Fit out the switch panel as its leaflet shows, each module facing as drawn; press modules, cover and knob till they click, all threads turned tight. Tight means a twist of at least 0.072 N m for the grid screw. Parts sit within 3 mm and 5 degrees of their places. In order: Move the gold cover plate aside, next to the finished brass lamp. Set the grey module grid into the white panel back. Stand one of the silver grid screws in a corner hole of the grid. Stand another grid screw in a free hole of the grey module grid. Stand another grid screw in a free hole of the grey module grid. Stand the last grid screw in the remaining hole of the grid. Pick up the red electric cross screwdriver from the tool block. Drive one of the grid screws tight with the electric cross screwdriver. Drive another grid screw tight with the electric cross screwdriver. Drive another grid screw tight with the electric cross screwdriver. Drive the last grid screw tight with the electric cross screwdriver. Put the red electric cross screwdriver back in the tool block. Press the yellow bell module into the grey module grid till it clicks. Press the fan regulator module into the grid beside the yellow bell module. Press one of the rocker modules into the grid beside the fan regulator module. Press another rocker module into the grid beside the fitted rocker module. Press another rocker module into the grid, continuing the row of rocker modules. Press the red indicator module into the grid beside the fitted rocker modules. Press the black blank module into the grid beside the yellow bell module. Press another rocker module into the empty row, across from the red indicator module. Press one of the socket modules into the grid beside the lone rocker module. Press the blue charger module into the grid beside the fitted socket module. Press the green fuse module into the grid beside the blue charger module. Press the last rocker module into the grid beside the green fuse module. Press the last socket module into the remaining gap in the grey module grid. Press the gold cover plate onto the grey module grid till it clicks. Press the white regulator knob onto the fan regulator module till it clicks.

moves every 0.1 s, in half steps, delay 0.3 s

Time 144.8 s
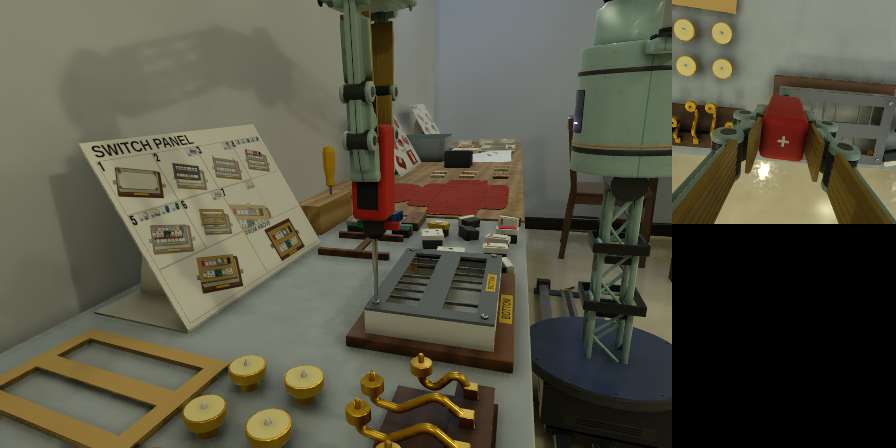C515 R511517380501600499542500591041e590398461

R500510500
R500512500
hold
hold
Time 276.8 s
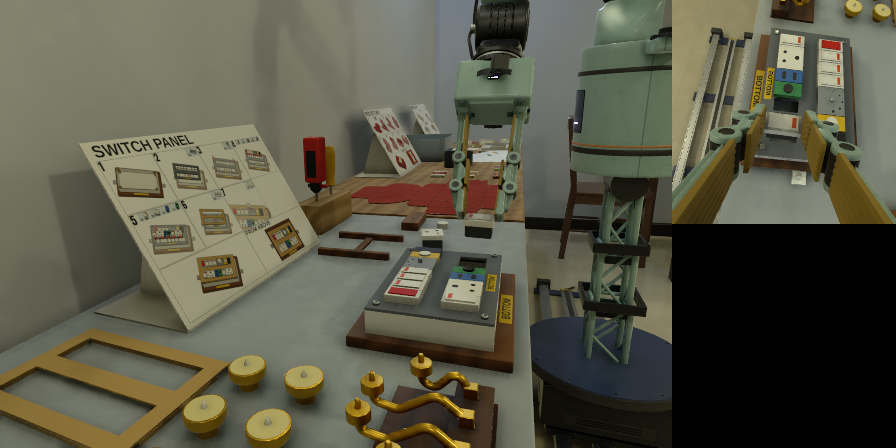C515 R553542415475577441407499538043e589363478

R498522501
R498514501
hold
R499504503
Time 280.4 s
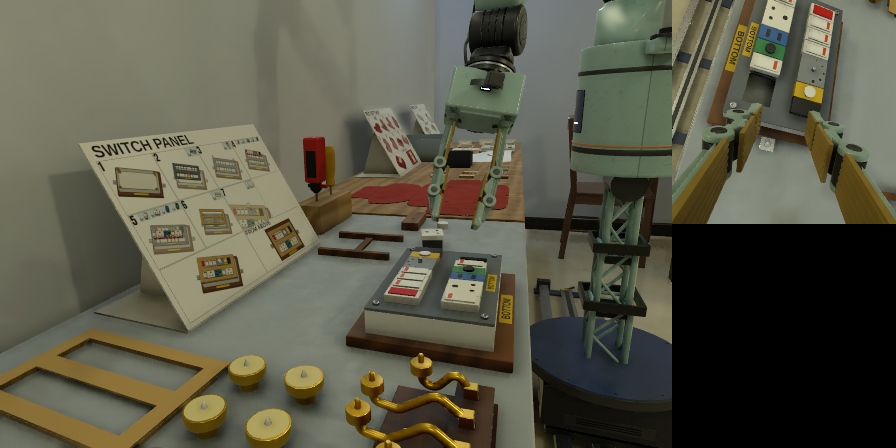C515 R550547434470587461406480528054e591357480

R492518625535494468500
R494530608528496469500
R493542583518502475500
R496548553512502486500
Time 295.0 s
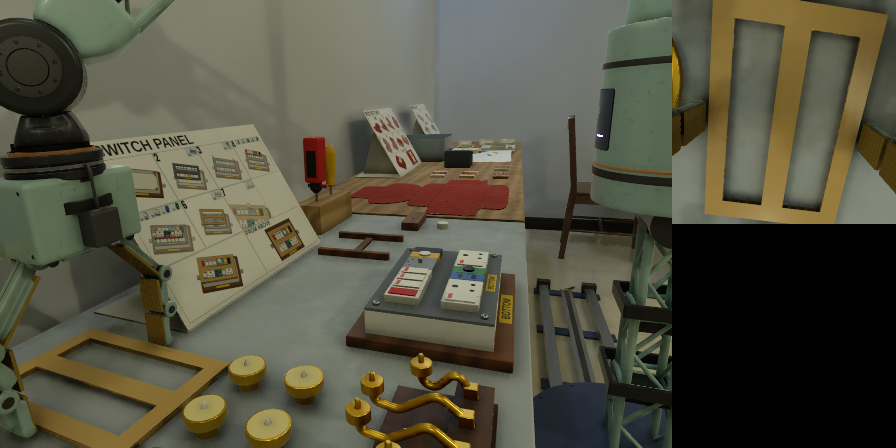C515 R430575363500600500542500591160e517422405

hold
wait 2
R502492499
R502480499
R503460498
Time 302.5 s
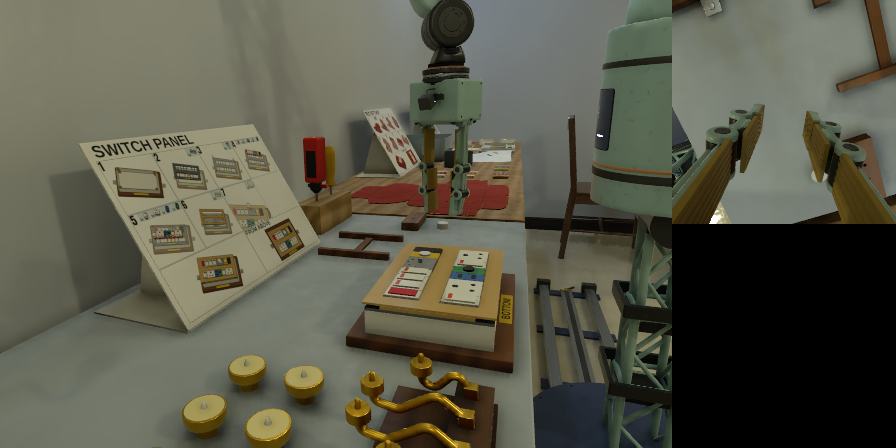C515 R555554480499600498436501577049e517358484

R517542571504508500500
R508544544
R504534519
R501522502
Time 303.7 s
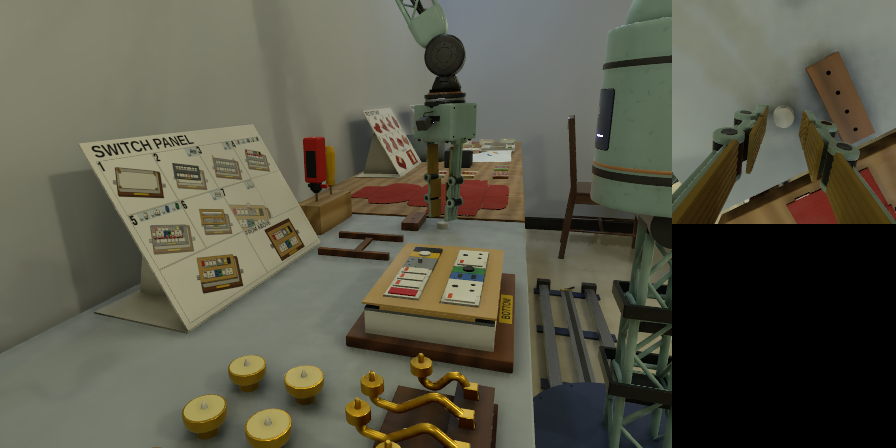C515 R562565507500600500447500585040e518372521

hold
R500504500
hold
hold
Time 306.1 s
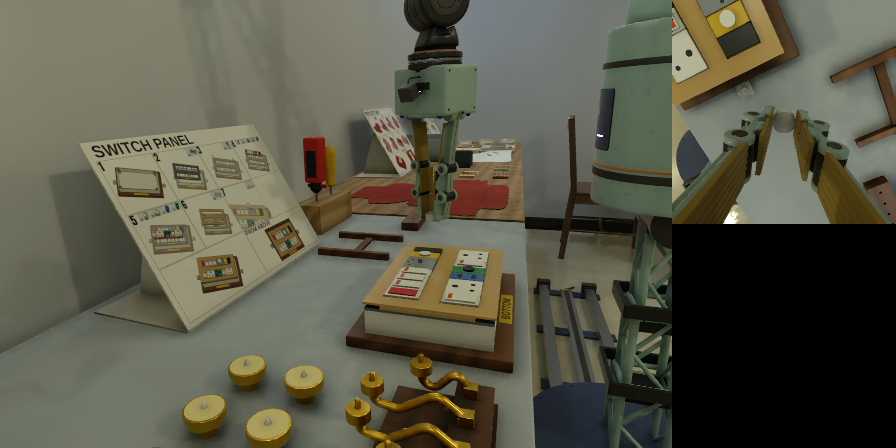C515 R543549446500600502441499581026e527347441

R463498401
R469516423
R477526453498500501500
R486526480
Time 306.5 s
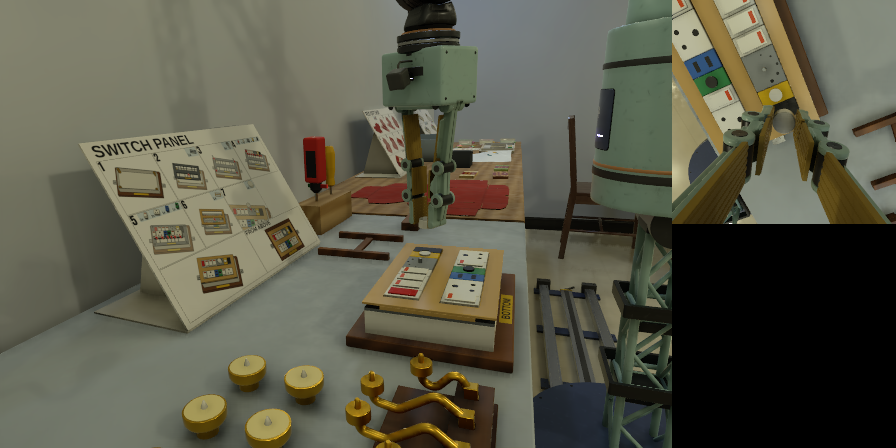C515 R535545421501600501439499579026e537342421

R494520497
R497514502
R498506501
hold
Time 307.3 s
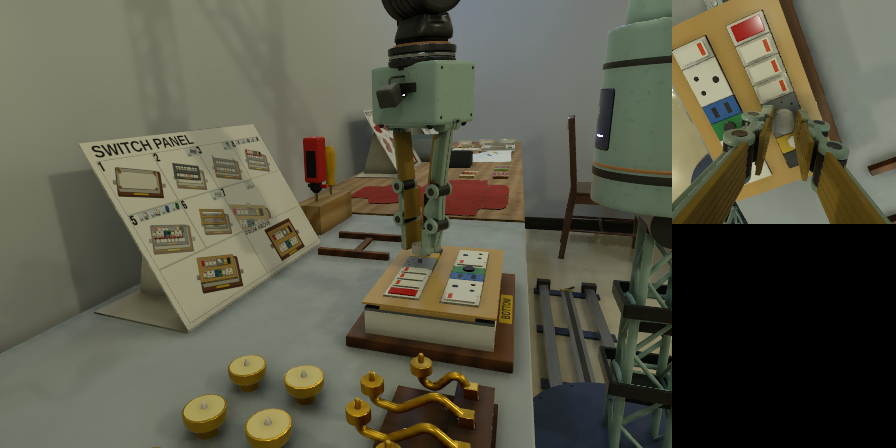C515 R531551409500600500438500578026e537348412

R498512501
R500512500
R500510500
R499508498
hold
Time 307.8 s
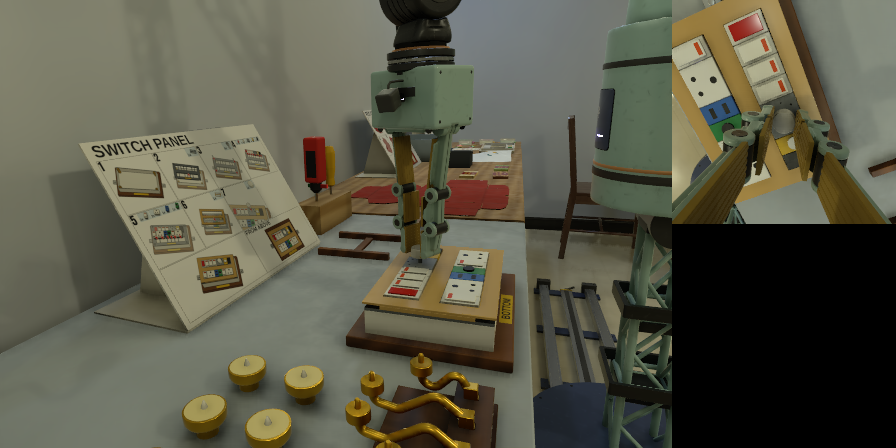C515 R531552409500600500438500578026e536350412

hold
hold
hold
R500506500
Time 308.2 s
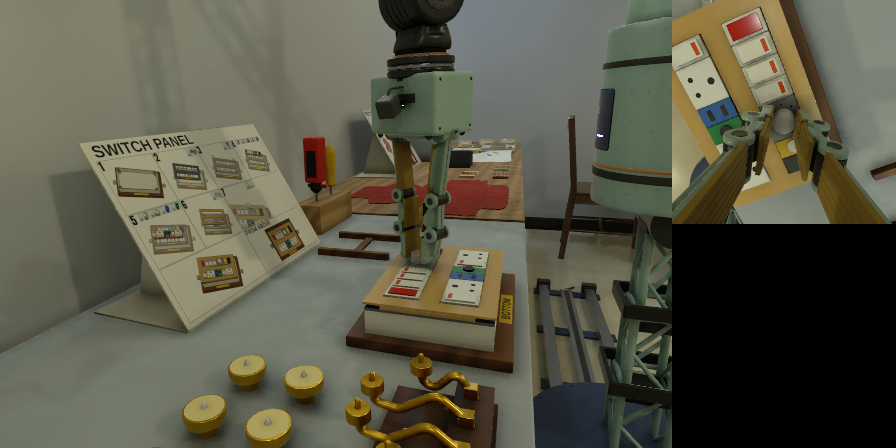C515 R531554409500600500438500578026e535351411

R500512500
R500516500
R500518500
R500522500
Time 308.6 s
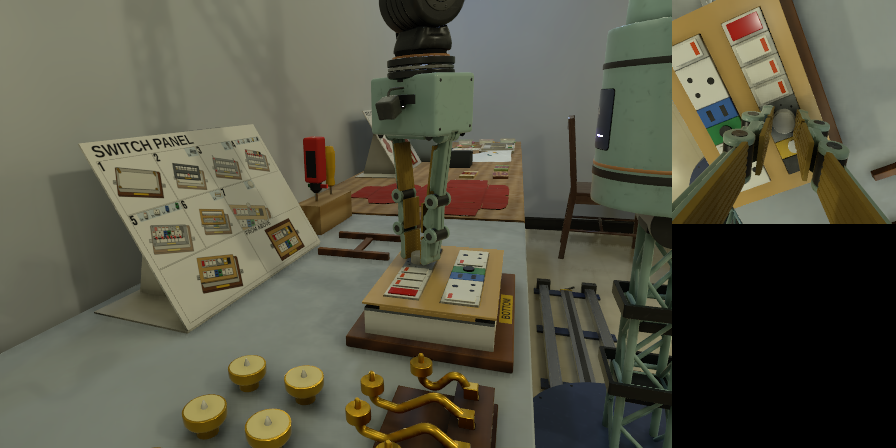C515 R531554409500600500438500578026e535352411

R500524500
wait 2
R500514500500500500508
R500504500500500500514
R500502500
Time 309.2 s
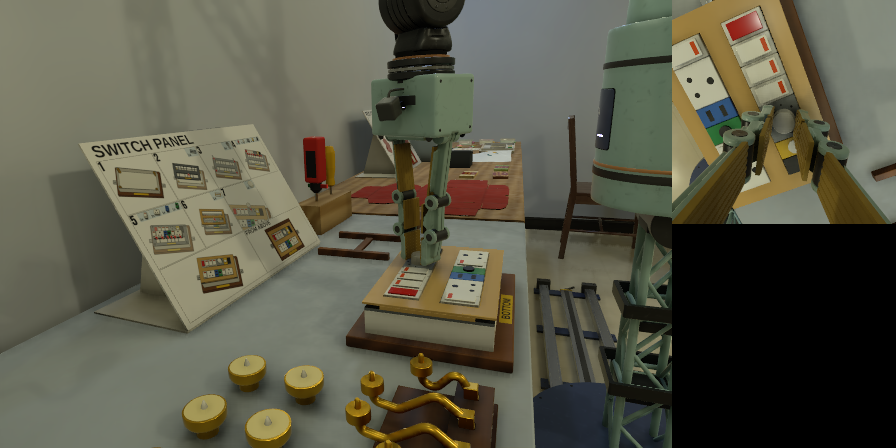C515 R531555409500600500438500578026e535352411

hold
hold
R500498500
R500492500
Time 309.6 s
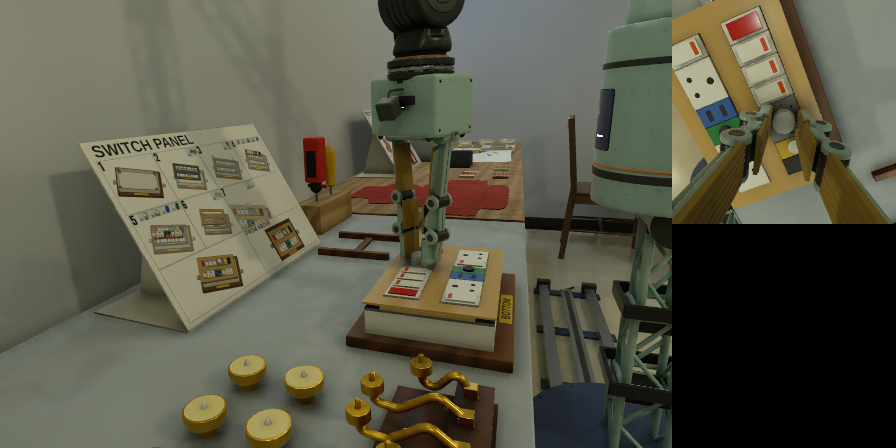C515 R531555409500600500438500578036e535352411

R499484498500500500508
R500466500
R500448500500500500517
R501426502
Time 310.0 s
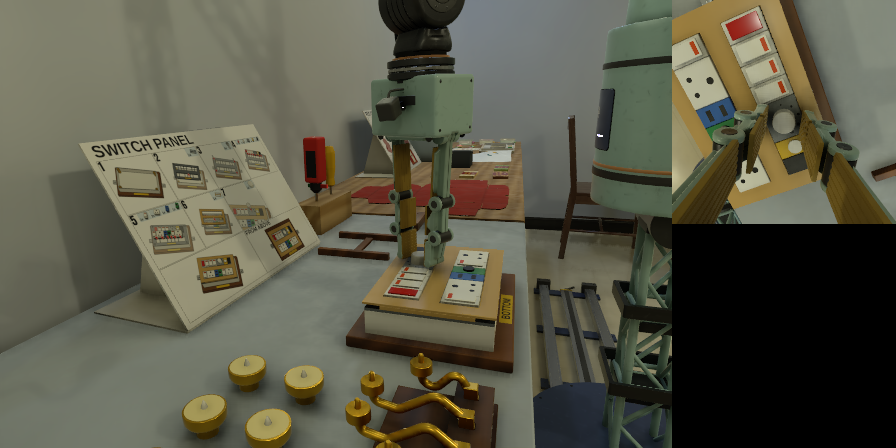C515 R531554409500600500438500578040e535352411

R500410500500500500510
R500408500
R500418500502500499503
R500442500
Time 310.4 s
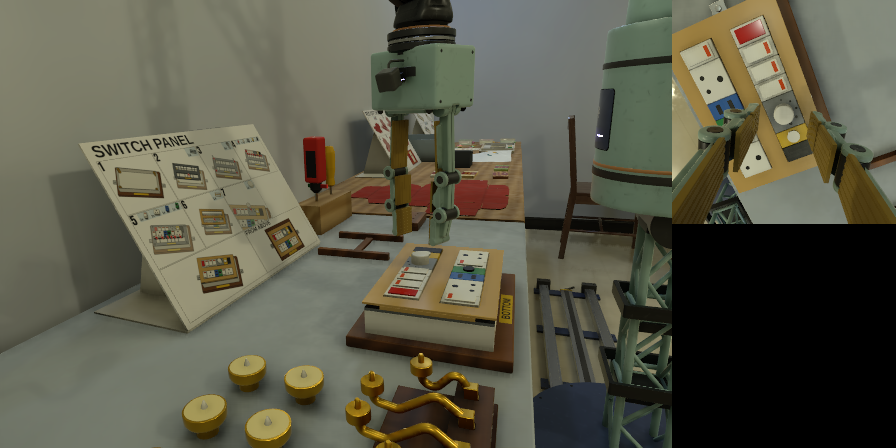C515 R530543409500600500438500578059e541341414

R500464500
R500486500
hold
hold
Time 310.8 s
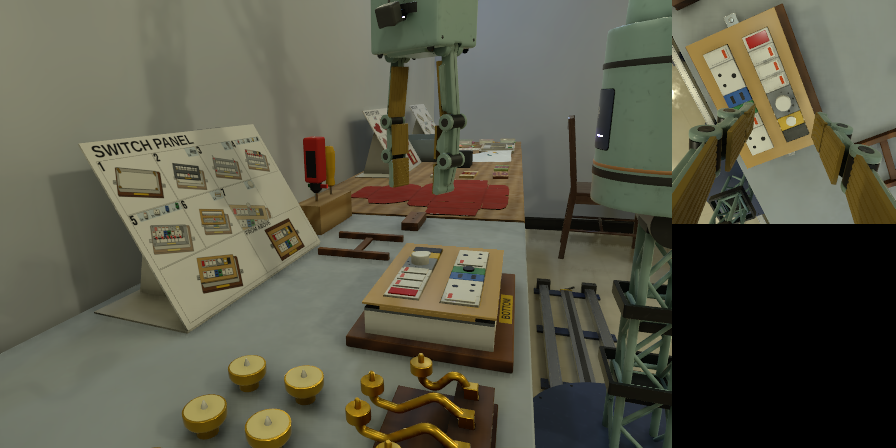C515 R531525409499600500438499578070e552324419

hold
R500500500
hold
hold
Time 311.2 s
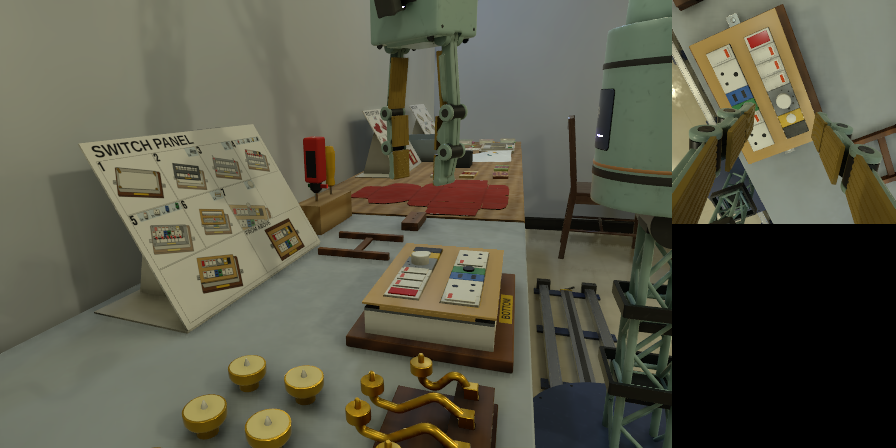C515 R531524409500600500438500578070e552324419

hold
hold
hold
hold
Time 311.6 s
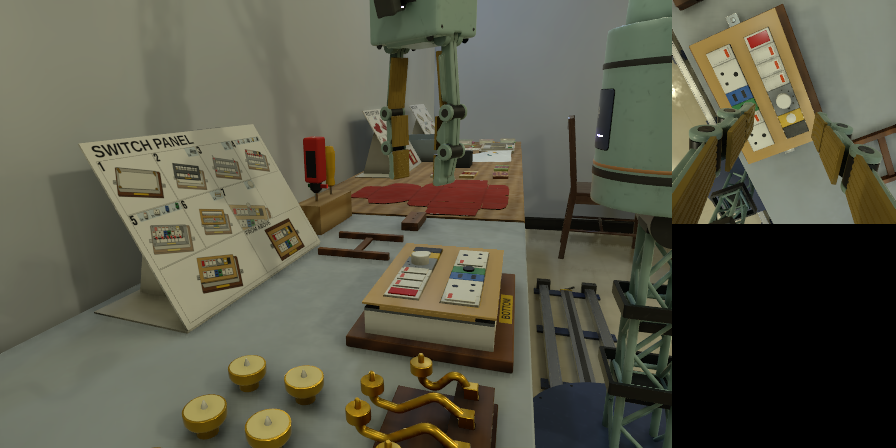C515 R531524409500600500438500578070e552324419

hold
hold
hold
hold
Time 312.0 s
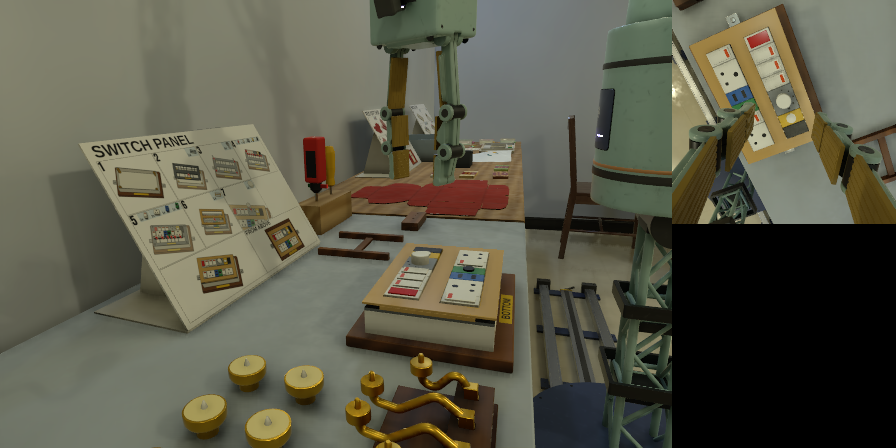C515 R531524409500600500438500578070e552324419

done
